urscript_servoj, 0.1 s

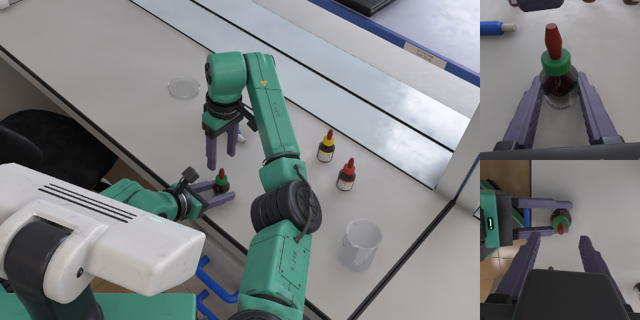R joints 80 19 -45 44 -129 110 149, 573 -164 136, 0 0 -100, 71 -71 0, 48. L joints 48 9 -60 66 -136 25 -1, 577 -170 21, 62 -65 -44, -73 -68 0, 38. Torso joints 732. Camera -187 -139 949, 68 -6 -73, -3 -100 5
servoj([1.4041, 0.3371, -0.7771, 0.7673, -2.2496, 1.9256, 2.5950]) # right
rq_move(102) # right
servoj([0.8290, 0.1523, -1.0449, 1.1589, -2.3658, 0.4410, -0.0237]) # left
rq_move(133) # left
set_torso([0.732])

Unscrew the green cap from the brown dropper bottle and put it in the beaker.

servoj([1.3980, 0.3389, -0.7777, 0.7715, -2.2490, 1.9220, 2.5966]) # right
servoj([0.8295, 0.1524, -1.0454, 1.1586, -2.3648, 0.4410, -0.0247]) # left
rq_move(164) # left
